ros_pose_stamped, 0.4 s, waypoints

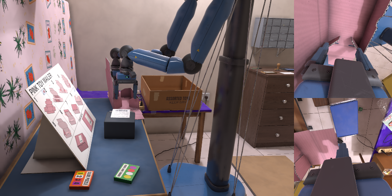R 503 -310 30, 0 0 -100, 10 -100 0, 0. L 474 30 81, 2 0 -100, -100 -8 -2, 86. Base. Camera 593 1256 467, -18 -94 -30, -98 18 3
right_pose: {position: {x: 0.5029, y: -0.3104, z: 0.0300}, orientation: {x: -0.999, y: -0.048, z: -0.001, w: 0.000}}
right_gripper: {position: 0.0000}
left_pose: {position: {x: 0.4737, y: 0.0301, z: 0.0814}, orientation: {x: -0.735, y: 0.677, z: -0.007, w: 0.008}}
left_gripper: {position: 0.0858}
base: {forward: 0.0000, left: 0.0000, turn_left: 0.000}

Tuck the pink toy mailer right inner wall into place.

right_pose: {position: {x: 0.5037, y: -0.3020, z: 0.0135}, orientation: {x: -0.999, y: -0.048, z: 0.001, w: 0.001}}
right_gripper: {position: 0.0005}
left_pose: {position: {x: 0.4728, y: 0.0305, z: 0.0640}, orientation: {x: -0.739, y: 0.674, z: 0.000, w: -0.001}}
left_gripper: {position: 0.0863}
base: {forward: 0.0000, left: -0.0003, turn_left: 0.000}
